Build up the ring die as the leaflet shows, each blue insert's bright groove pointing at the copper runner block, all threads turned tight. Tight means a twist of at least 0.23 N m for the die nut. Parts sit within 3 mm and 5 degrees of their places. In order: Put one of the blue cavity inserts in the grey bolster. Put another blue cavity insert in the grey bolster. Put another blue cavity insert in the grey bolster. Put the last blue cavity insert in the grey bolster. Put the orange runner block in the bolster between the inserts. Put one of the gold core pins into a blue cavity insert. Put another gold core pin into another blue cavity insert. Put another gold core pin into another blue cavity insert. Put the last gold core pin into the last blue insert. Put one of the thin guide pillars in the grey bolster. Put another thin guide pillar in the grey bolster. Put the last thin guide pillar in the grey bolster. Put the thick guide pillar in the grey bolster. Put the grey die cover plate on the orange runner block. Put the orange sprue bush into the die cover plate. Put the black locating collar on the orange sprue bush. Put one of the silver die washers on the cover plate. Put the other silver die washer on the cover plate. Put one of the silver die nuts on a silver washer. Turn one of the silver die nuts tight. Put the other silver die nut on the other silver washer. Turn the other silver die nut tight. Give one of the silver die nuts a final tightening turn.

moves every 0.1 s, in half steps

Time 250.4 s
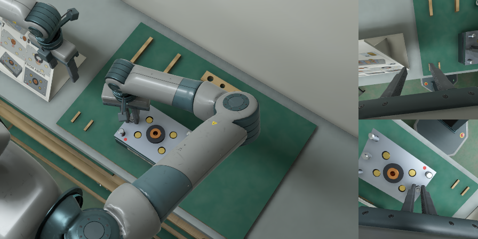C566 R458898427500600499401500516016e527806385 L410875455499600500582500443068e331793481

R497498497500640500500
R499498498500640500500
R499498498500640500500
R499498498500640500500
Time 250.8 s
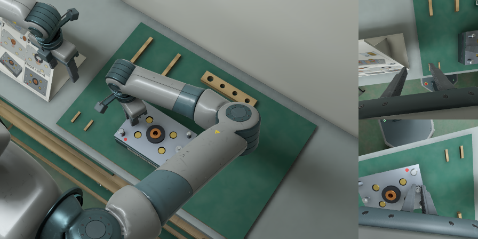C566 R458898428499600500453500588016e527813382 L410875455499600500582500443068e331793481

R499498498500642500500e496542483
R500498497499640498500
R500498497499640498500
R500498497499640498500
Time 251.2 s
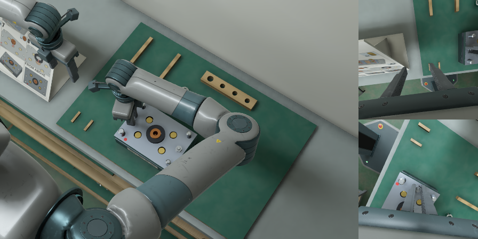C566 R458898428499600500532500595016e527820378 L410875455499600500582500443068e331793481

R500498497500640500500
R500498497500640500500
R500498497500640500500
R500498497500640500500e484550480
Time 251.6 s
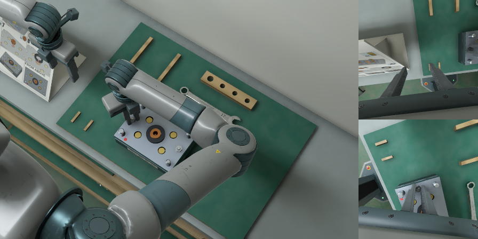C566 R458898428500600500591500541016e525829374 L410875455499600500582500443068e331793481

R500498497500640500500
R500498497500638500500
R500498497500638500500
R500498497500640500500
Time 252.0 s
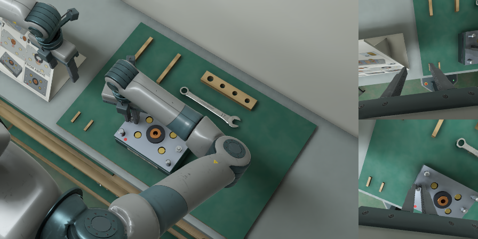C566 R458898428500600501592500462016e521838371 L410875455499600500582500443068e331793481

R499498496500640500500e467554478
R499498496500640500500
R499498496500610500500
R499498496500566500500
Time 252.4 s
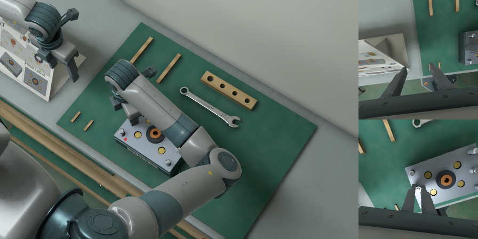C566 R458898428500600500540500408016e515847367 L410875455499600500582500443068e331793481

hold
hold
hold
hold
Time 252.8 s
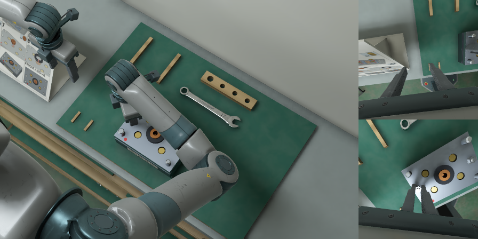C566 R458898428500600500529500404016e514848366 L410875455499600500582500443068e331793481

R499498496500526500500e513482510
R499498496500544500500e523466515
R499498496500544500500
hold
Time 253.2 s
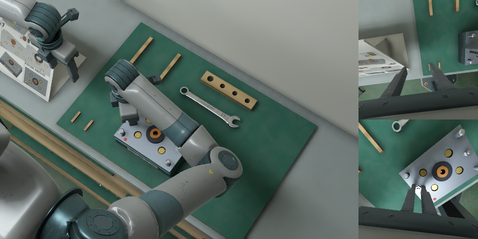C566 R458898428500600500513500401016e517845368 L410875455499600500582501443068e331793481

hold
hold
hold
R500496497500504500512
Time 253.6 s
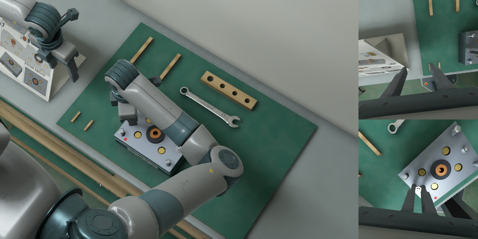C566 R458898428500600500509500400016e517844368 L410875455499600500582500443068e331793481

R502492496e507490505
R506472492500500500500e524464514
R515450487500492500500e540444517
R532438479500464500500e565412514
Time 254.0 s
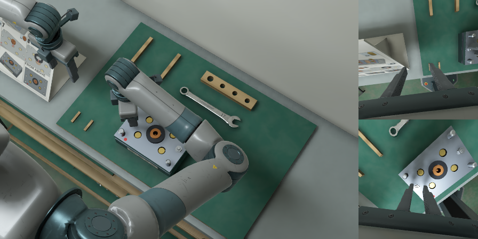C566 R459893427501600500511500401028e520840370 L410875455499600500582500443068e332793481

R547444466500434500500e578404498
R558456460500410500500e580412481
R560470456498400501500e570430469
R558482457498398501500
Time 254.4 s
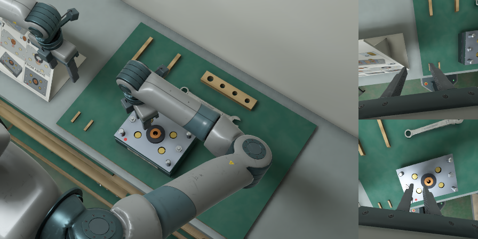C566 R467887421501600501551500414028e533826367 L410875455499600500582500443068e332793481

R555490460498398501500
R555496460498398501500
R554498461500398500500
R555502460500398500500
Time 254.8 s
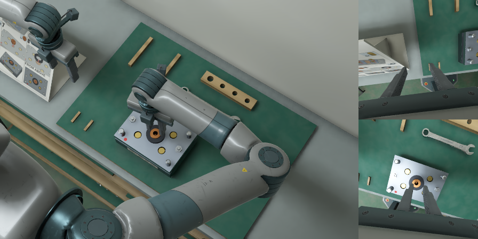C566 R478886414500600501594500465028e542818360 L410875455499600500582500443068e331793481

R557504459500398500500
R561512455499398498500
R564518455500402500500
R554534461500426500500
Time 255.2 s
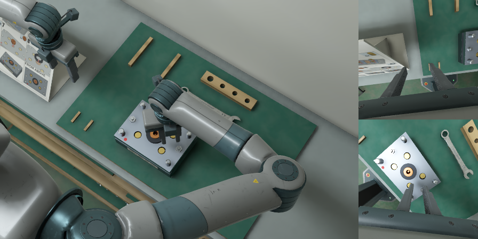C566 R487888408500600501599500516028e549813350 L410875455499600500582500443068e331793481

R540544470500456500500
R522546482
R510538490
R502528496500498500500
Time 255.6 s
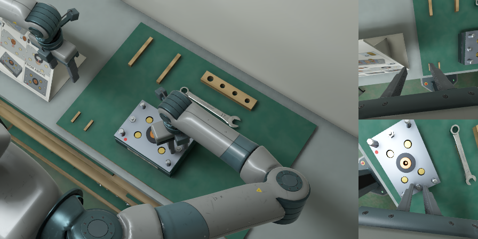C566 R492896404500600500594500535028e551814344 L411875455499600500582501443068e331793481

R499520498
R499512498
hold
hold
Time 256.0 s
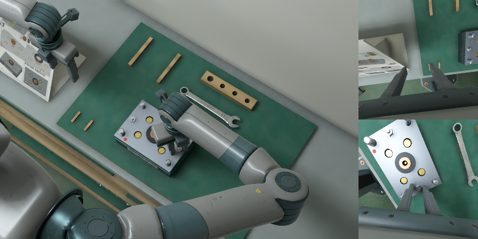C566 R492898404499600500594500535028e550816343 L410875455499600500582501443068e331793481

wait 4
R500498500
hold
hold
R499498498
hold
hold
R499500498500500500480
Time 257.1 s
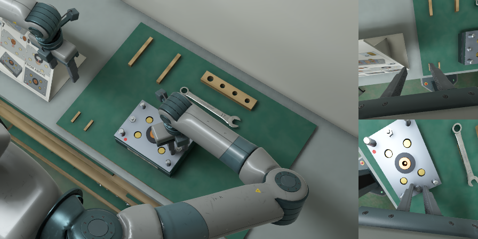C566 R492898404499600500594500535028e550816343 L410875455499600500582501443068e331793481

hold
hold
hold
R497500497500520500500
R497500497500558500500
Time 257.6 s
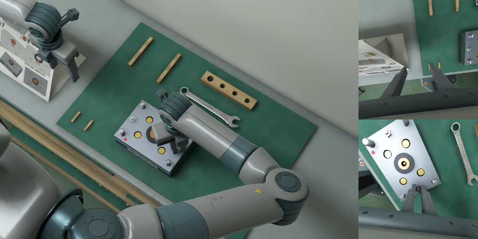C566 R492898404500600500594500533016e550816344 L411875455499600500582501443068e331793481

R497500497500592500500
R497500497500612500500
R497498497500598500500
R497498497500564500500
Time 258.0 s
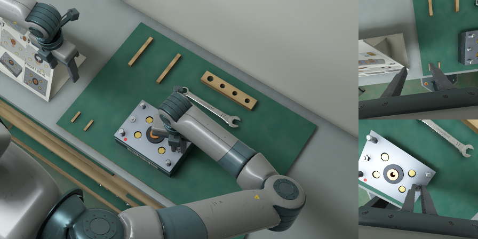C566 R492898404500600501598500481016e549821341 L411875455499600500582501443068e331793481

R497498497500532500500
hold
hold
hold
R497498497498506501514
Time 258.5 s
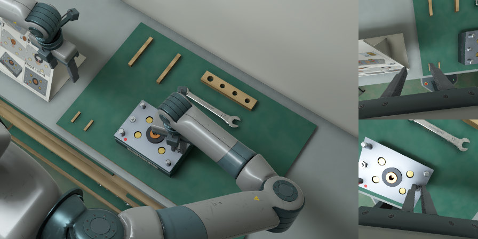C566 R492898404500600501595500469016e548822341 L411875455499600500582501443068e331793481

R497492497
R503470495500504500500
R512442490
R532414476
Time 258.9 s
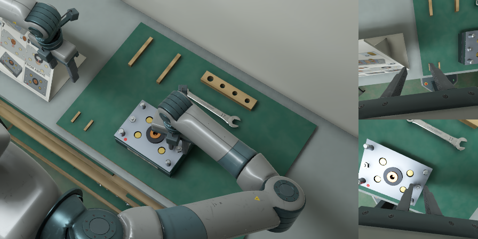C566 R492895404500600500594500467030e549820340 L410875455499600500582501443068e331793481

R550398464
R567396450e545422435
R575402446
R569420449
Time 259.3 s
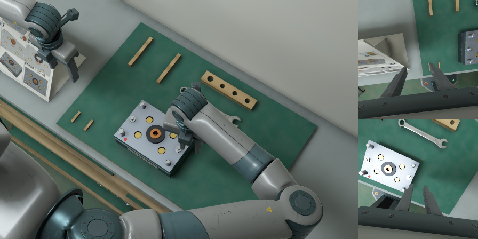C566 R503877397500600501594500467030e556809330 L411875455499600500582500443068e331793481

R555440460
R532464473
R515482487
hold
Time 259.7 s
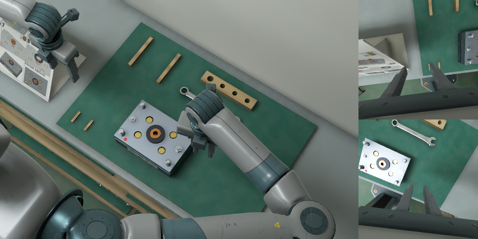C566 R510869392500600501594500467030e559803322 L411875455499600500582501443068e331793481

hold
hold
hold
hold
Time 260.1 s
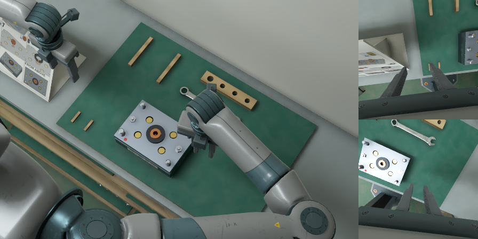C566 R510869391500600500594500467030e559802322 L411875455499600500582501443068e332793481

hold
hold
hold
hold
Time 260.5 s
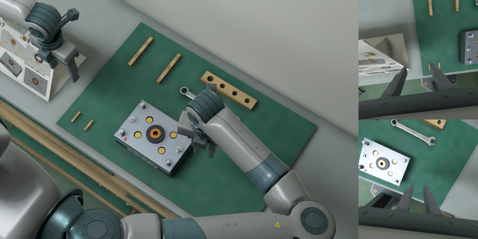C566 R510869391500600500594500467030e559802322 L411875455499600500582501443068e332793481

done
